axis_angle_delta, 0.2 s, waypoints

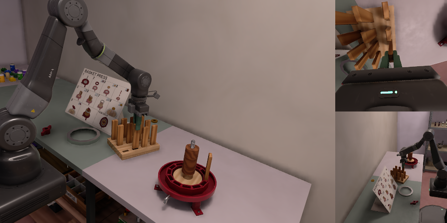R 513 -144 148, 0 0 -100, -31 -95 0, 11. Base. Camera -235 -815 643, 76 52 -38, 60 -79 11

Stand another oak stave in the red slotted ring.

position: -1.4 -2.1 2.3; rotation: 0.01 0.06 1.00 1.0; gripper: 0.0
